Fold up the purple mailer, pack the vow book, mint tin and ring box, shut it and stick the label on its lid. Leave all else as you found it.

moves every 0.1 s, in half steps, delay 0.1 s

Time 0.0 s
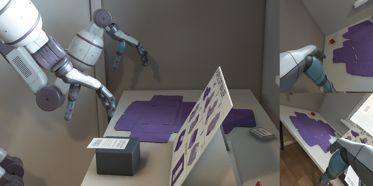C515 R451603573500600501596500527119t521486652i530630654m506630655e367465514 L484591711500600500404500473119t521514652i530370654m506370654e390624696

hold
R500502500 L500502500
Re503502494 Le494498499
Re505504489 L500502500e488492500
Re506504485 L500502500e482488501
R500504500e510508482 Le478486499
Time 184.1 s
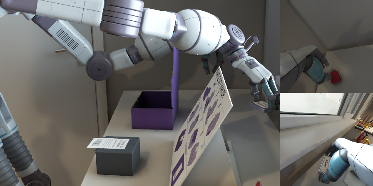C515 R603598581525596508531500405080t522507653i530607655m506607655e485521544 L579601708500600500411500455026t521466653i530419655m506419654e449586691

R447404508502480502500e483446405
R437406509502474502500e476448402
R431412510504472501500e473450407
R431414510504472501500e470452415
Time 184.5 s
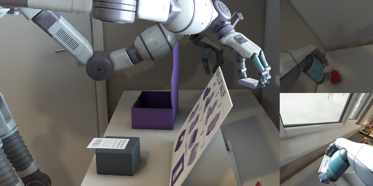C515 R591578583524596513546500411080t522507653i530607655m506607655e482508525 L579601707500600500411500455026t521466653i530419655m506419654e449586691

R431412512504472501500e467454424
R427416514504470501500e466458428
R424422517502470502500e464462432
R420426519502468502500e463466437
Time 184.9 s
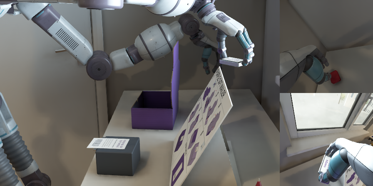C515 R575559585521596519564502423080t522507653i530607655m506607655e475498508 L579601708500600500411500455026t521466653i530419655m506419654e449586691

R416428522504466501500e461466439
R412434522504464501500e459470441
R409442527502462502500e460478447
R407446529502460500500e459480449
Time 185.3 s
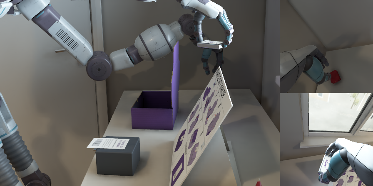C515 R557545590516595525581502441080t522507653i530607655m506607655e467492494 L579601708500600500411500455026t521466653i530419655m506419654e449587691

R406456533504458499500e459484451
R402470538502456500500e462492457
R401482542502454500500e464498463
R399490546502452500500e467500466
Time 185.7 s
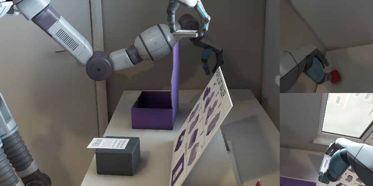C515 R535536598509595530595501469080t522507653i530606655m506607655e459488484 L579601707500600500411500455026t521466653i530419655m506419654e449587691

R402510548502450500500e474510471
R406522552502448500500e481516476
R412536553502448500500e486522484
R419548556500448498500
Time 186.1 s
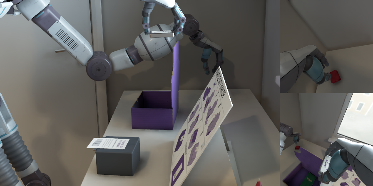C515 R514539608499595531600500505080t522507653i530606655m506607655e453490479 L579601708500600500411500455026t521466653i530419655m506419654e449587691

R429564556500448498500
R439576557498446500500
R455586557498446500500e521536521
R472594557498446498500e529534532
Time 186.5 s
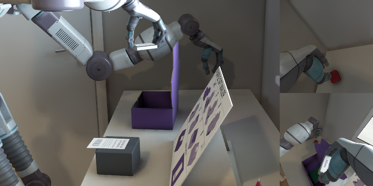C515 R499553619489596527590499543080t522507653i530606655m506607655e454497479 L579601707500600500411500455026t521466653i530419655m506419654e449587691

R491600552498448498500e536534541
R508604545496452501500e541534547
R525606531496464501500e534538544
R533608518498478500500e523544535
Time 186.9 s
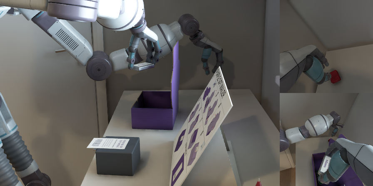C515 R497574629481596518569500573080t522507653i530606655m506607655e462503488 L579601708500600500411500455026t521466653i530419655m506419654e449587691

R537606503500490500500e514548526
R538600495e507550519
R531576494e502540512
R522550495e501526508
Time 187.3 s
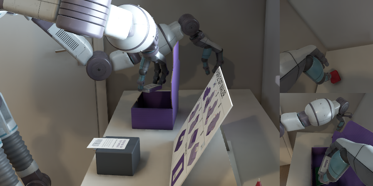C515 R505596630479596516564501577080t522507653i530606655m506607655e465513494 L579601707500600500411500455026t521466653i530419655m506419654e449587691

R510526499e501512504
R502510500
hold
hold
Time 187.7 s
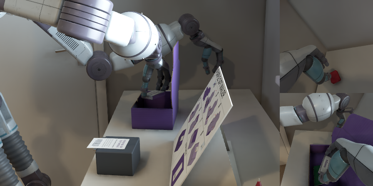C515 R507600630480596517564500577080t522507653i530606655m506607655e466516496 L579601708500600500411500455026t521466653i530419655m506419654e449586691

R499520494
R501538492
R501554494
R502558498
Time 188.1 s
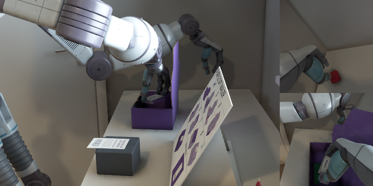C515 R507606628479596517564500577080t522507653i530606655m506607655e465518496 L579601708500600500411500455026t521466653i530419655m506419654e449586691

R500562498500502498500e499532510
R500556500
R498542500
R500524500
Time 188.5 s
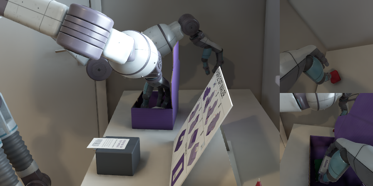C515 R507619628480597517564500576080t522507653i530606655m506607655e465525498 L579601708500600500411500455026t521466653i530419655m506419654e449587691

R500516500
R500516500
R500510500
hold
